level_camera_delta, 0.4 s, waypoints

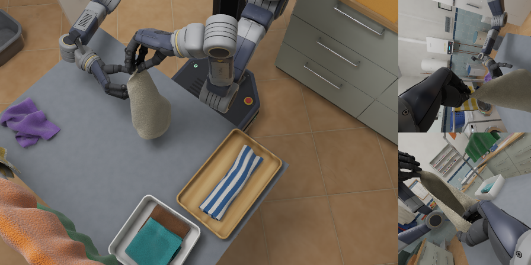R -191 896 529, 100 9 0, 0 0 -100, 24, tips 15 25 124, 21 63 126, 4 64 126, -12 65 121, -28 69 109. L -146 703 455, -59 74 -33, 66 20 -72, 0, tips 12 -41 124, 21 -48 125, 4 -47 125, -12 -47 122, -28 -49 110. Base. Camera 1099, 0 93 37, 100 0 0

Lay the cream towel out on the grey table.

R500500496500500500484t500507500i500490500m500490500r500492500l500492500 L500500500500500500500t507467482i497518491m502511494r500499500l500500500 B500500500
